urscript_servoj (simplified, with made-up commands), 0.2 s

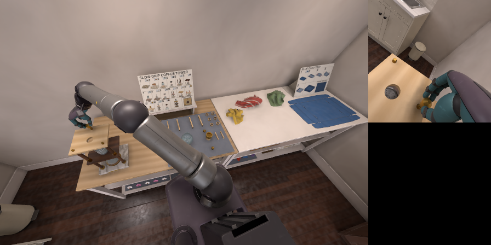R joints -42 59 -12 42 -136 -58 115, 564 516 363, 1 1 -100, 7 100 1, 14, tips 15 32 124, 24 61 126, 6 62 125, -10 43 56, -22 42 51. Torso joints 822. Base. Camera 13 133 919, 57 -19 -80, -32 -95 0
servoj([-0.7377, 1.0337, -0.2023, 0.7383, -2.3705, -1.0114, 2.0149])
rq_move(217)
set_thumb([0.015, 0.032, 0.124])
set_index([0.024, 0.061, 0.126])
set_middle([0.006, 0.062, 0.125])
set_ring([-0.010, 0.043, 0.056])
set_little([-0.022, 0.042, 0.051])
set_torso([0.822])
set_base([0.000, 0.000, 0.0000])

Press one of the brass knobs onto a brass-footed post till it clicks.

servoj([-0.7254, 1.0376, -0.1897, 0.7440, -2.3556, -1.0117, 2.0025])
rq_move(254)
set_thumb([0.017, 0.053, 0.117])
set_index([0.022, 0.050, 0.122])
set_middle([0.006, 0.053, 0.121])
set_little([-0.021, 0.042, 0.051])
set_base([0.000, 0.000, 0.0001])
